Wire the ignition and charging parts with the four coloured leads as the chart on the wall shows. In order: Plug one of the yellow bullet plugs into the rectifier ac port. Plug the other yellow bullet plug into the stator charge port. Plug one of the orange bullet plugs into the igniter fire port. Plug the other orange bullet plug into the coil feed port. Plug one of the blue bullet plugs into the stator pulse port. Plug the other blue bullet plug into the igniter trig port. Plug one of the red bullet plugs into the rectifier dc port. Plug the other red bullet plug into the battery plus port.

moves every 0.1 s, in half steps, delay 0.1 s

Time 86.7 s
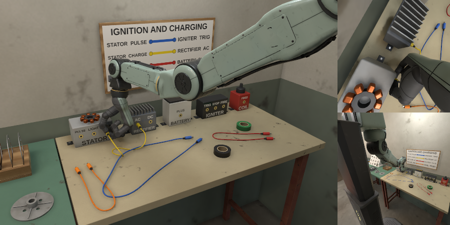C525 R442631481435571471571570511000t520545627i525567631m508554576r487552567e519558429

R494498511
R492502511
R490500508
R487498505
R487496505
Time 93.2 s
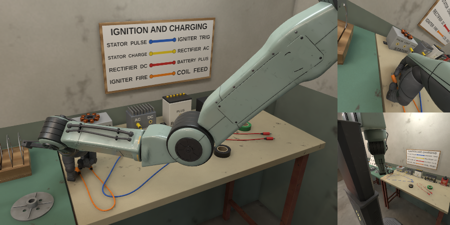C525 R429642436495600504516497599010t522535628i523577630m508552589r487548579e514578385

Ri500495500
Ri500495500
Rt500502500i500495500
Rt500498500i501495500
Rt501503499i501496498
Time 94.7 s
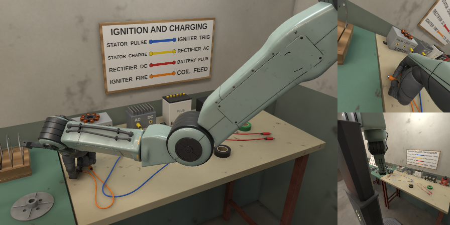C525 R429642437495600504516497599000t521544627i525567630m508552579r487549571e514578385

R500492500
R500480500
R502466500m500501498r500502499
R504454501
R512444502500502502500
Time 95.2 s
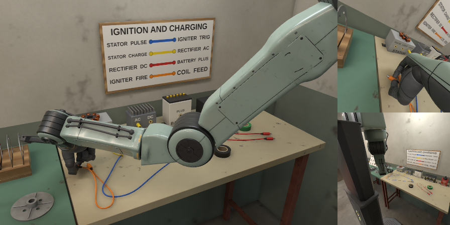C525 R429636436495600504516497599000t521544627i525567630m508553576r487551568e515578385

R523438507500506502500
R545438511500510502500
R570438518499514504500
R593448525499518506500
R609462528499522506500
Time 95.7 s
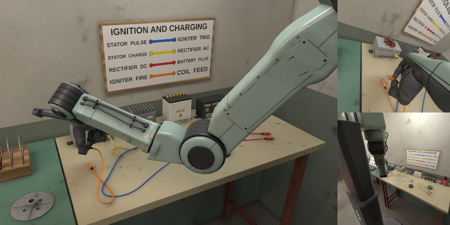C525 R441619440492600504524498597000t521544627i525567630m508554575r487552568e522583385

R620478530501522504500
R624490533501522504500
R626496531501522506500
R628496532501522506500
R626496533501522504500
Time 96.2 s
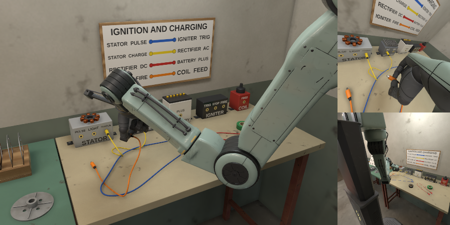C525 R474614449485599507543500590000t521544627i525567630m508554575r487552568e542593385

R626498535501522504500
R622498543501522504500
R618500552501522504500
R612502561503522507500
R609504569505522507500
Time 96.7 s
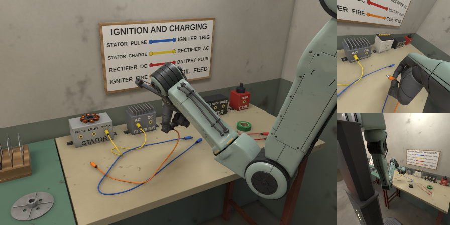C525 R507613461481598510560503580000t521544627i525567630m508554575r487552568e561599382

R607506575505522505500
R605508578503522505500
R605506578505522505500
R605506578505524503500
R605506578505524503500
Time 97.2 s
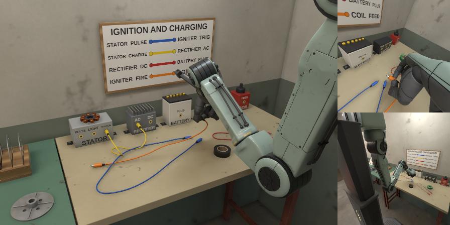C525 R535615482477596517575506566000t521544627i525567630m508554575r487552568e568599384

R604506580507522505500
R602506580507522505500
R600508579505522503500
R591516584505522503500t506522488
R578528589507520504500
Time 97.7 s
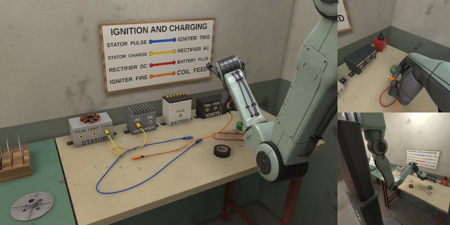C525 R563616504476594526586508550000t521544627i525567630m508554575r487552568e571598394

R559538593508518502500
R538546593506516501500
R522544582504514501500
R512534562504510501500
R504522540504506501500
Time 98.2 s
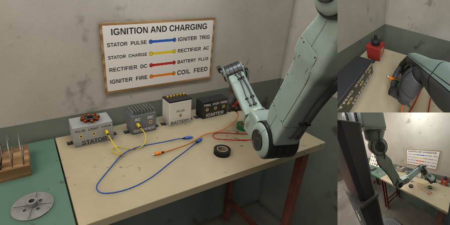C525 R574627528478592532592509538000t522543627i525567630m508554575r487552568e572593410

R502512521
R500506508502502500500
hold
hold
hold
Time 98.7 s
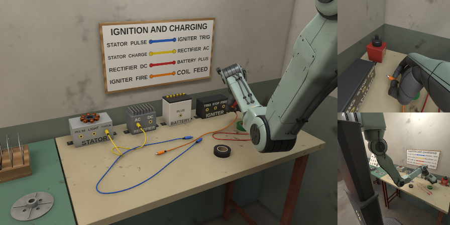C525 R575629533478591534593509536000t522543627i525567630m508554575r487552568e571591414

R498500502498500498500
R497500505495498497500
R495504515487492495500
R493506523479488492500
R490508531474486489500
R485508534474484487500
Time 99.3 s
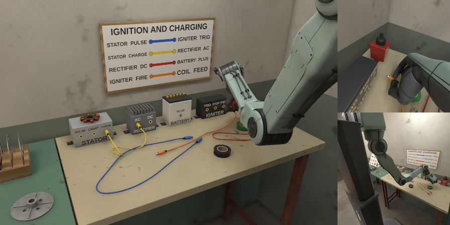C525 R574630535481595524591509539000t522543627i525567630m508554575r487552568e570587421

R485506532480488490500
R489502524489492494500
R492500519495496497500
R493500515
R493498515500504500500
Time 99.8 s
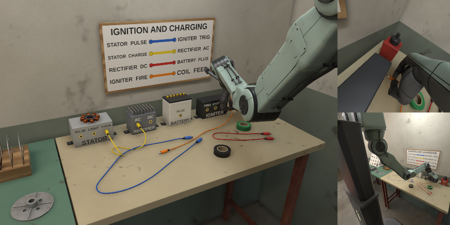C525 R571632542487599507588508547000t522543627i525567630m508554575r487552568e567577435

R491498513
R491496515500504500500
R491496516502506500500
R491496515
R493496515500502500500
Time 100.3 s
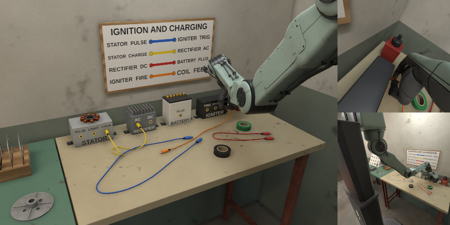C525 R569632545487599507590508543000t521544627i525567630m508554575r487552568e565574439

R494496511500502502500
R494496511
hold
hold
R496496507502496498500
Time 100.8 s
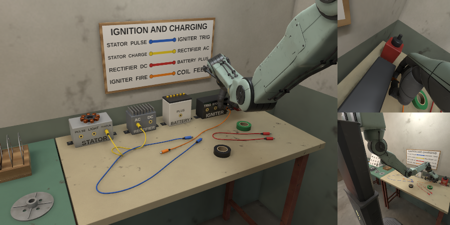C525 R569632545487599507590509542000t521544627i525567630m508554575r487552568e565573440

R499498504502494498500
R502500500500494500500
R502500498500494500500
R502500498
R500500498500498500500
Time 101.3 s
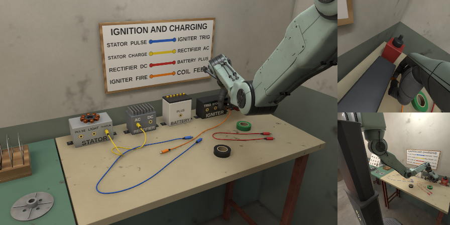C525 R569632545487599507588508546000t522543627i525567630m508554575r487552568e566575438

R500500498500498500500
hold
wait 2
Rt505517491i504483488
R500498498t501506498i501493497
R500496498t500499500i500500501
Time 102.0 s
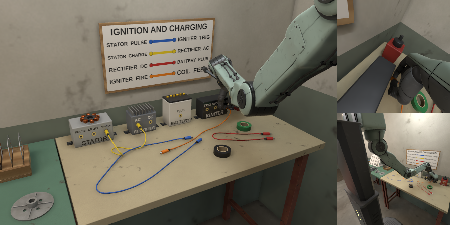C525 R569632545487599507588508547000t523543627i525567630m508554575r487552568e566575438

R500496498i500501500
Rt500499499
R501500496i500501499
R503494495t500497499i500503499
R504486493t500493501i499509500m500499504r500498503
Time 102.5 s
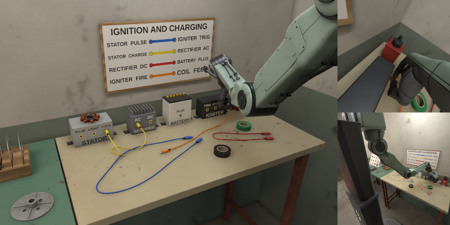C525 R569631544487599507588508547001t523541627i525569630m508554575r487552568e566575437

R507478487t500492501i499510500m500499507r500499506
R510476482t500495501i499507500m500501508r500499506
R511484478t500499501m500500507r500499507
R511492478m500500507r500498505
R507496485r500498505
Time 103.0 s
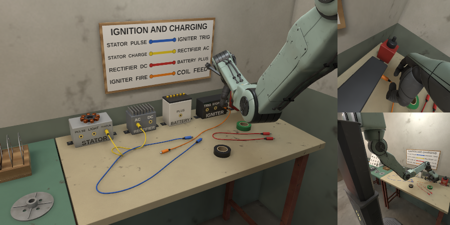C525 R572627540487599507588508547012t523534628i523578630m508553585r487550576e567579433

R504498493m500500504
Ri500500501
hold
hold
R502500498 B501500500
R504500493 B503500500
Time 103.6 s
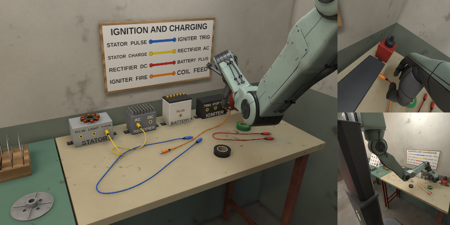C525 R573626538487599507588508547012t522535629i523579631m508553590r487548579e568580432

R507500487 B507500500
R507500483 B510500501
R506502481 B512500503
R504502480500498500500 B512500504
R506500479 B512500504
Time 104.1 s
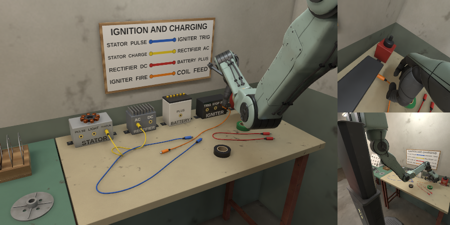C525 R573626538487599507588508546012t522535629i523579631m508553590r487548579e567583432

R508500479 B511500503
R509500485 B509500503
R508502489 B506500502
R505500495
R505498497500502500500
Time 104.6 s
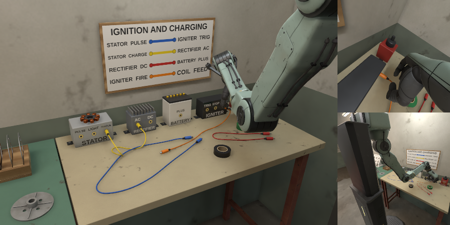C525 R571627538487599507588508548012t522535629i523579631m508553590r487548579e566586432

R506498499
R508498502
R506500501
R502500500
R498500500
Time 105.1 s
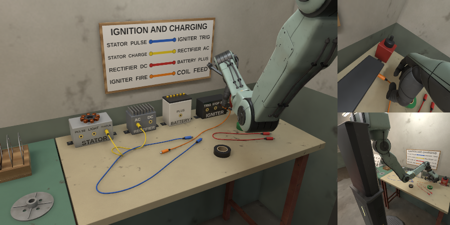C525 R573626538487599507588508547012t522535629i523579631m508553590r487548579e566586432

hold
R496500499
hold
R500500500
R500498498500498500500
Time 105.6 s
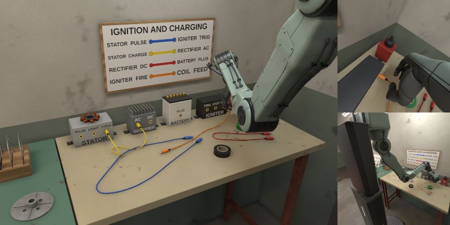C525 R573626538487599507588508547012t522535629i523579631m508553590r487548579e566586432

R495496493500496500500
R482490480500488498500
R464482466500478498500
R445478448500468498500
R431478435501458496500
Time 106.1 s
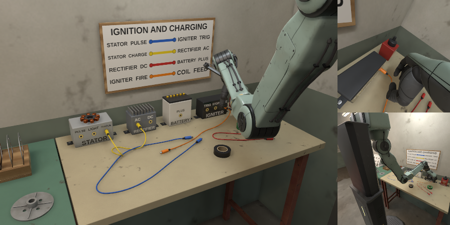C525 R567623532487599506581507558012t522535629i523579631m508553590r487548579e565588427

R421486425499450496500
R416492420499444496500
R414498418501442496500
R414500418500442498500
R414500418502442498500
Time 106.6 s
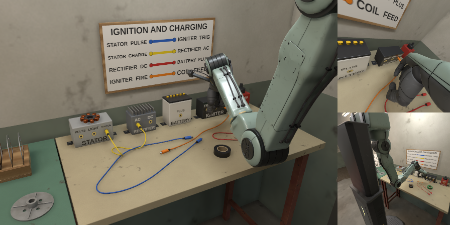C525 R546620511491600501544503590012t522535629i523578631m508553590r487548579e564596407

R412500417502442498500
R412502417502442498500
R412504419502442498500
R414510420502444498500
R416518422502446500500
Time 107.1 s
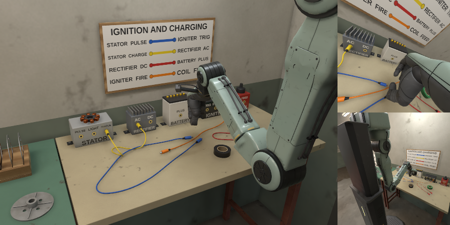C525 R522621488494600501491499600012t523535629i523578631m508553590r487548579e568600389

R424530430502454500500
R435538438502460502500
R452538456502470502500
R469534471500480502500
R485524485500488502500
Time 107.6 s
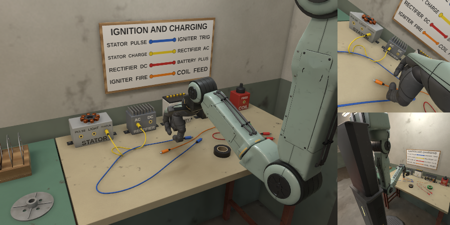C525 R505629471495600501455497589012t523535629i523578631m508553590r487548579e572601379

R495512495
R498504500
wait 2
R500502500
R498504500
R493512496
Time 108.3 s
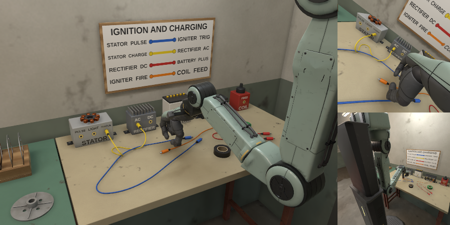C525 R504631470494600501452496588012t523535629i523578631m508553590r487548579e573601378

R489520494
R487526491500502500500
R487530493
R491530494
R496526497
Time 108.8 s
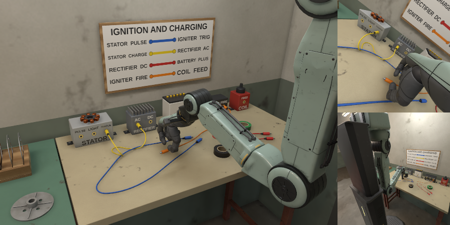C525 R501637468494600501453497588012t523535629i523578631m508553590r487548579e574601377

R498518498
R498512500
R500508500
hold
hold
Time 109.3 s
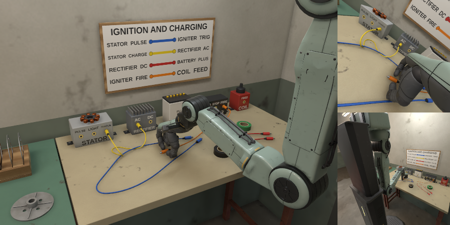C525 R500642468494600501453496588012t523535628i523578631m508553590r487548579e575600377

Rt499503500i500496500
Rt500504500i501495500
Ri501495500
Rt500503500i500495500
Ri500495500
Ri500495500
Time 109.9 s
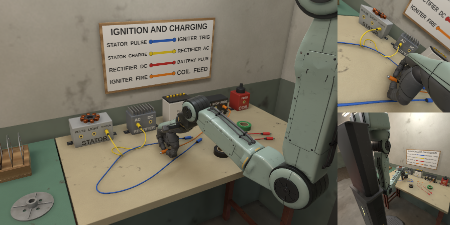C525 R500642468494600501453496588005t522538628i524573631m508553590r487548579e575600377

Rt500502500i501495500
Rt500503500i501495500
Rt500499500i500499500
Rt501509496i501492495m500500498r500500499
Rt502518490i503483489m500499496r500500496
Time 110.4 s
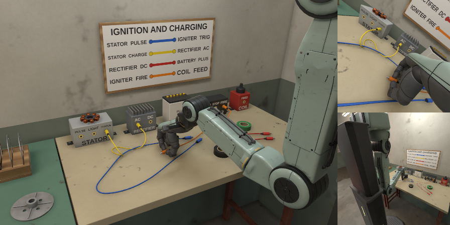C525 R500642468494600501453496588001t522540629i525567631m508553590r487548579e575600377

Rt503526485i505477484
Rt504524486m500500496r500500496
Rt504525486i505477484m500500496r500500497
Rm500500496r500500497
Rm500500496r500500497
